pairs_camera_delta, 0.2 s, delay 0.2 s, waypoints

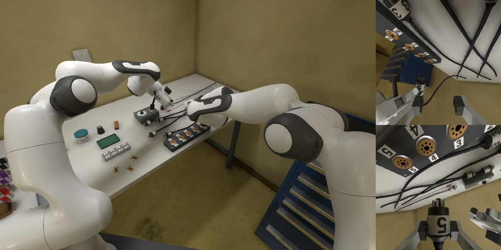R 53 -93 988, -41 14 90, -91 -3 -41, 31. L -96 -131 1019, 71 56 43, -15 -47 87, 45. Camera 1528, 0 -79 -61

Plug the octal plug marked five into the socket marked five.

R: position x=+26 y=+35 z=+17 rotation rx=+1.2 ry=+13.8 rz=-7.7 grip=-31 | L: position x=-30 y=+17 z=+30 rotation rx=+2.2 ry=-14.4 rz=+10.4
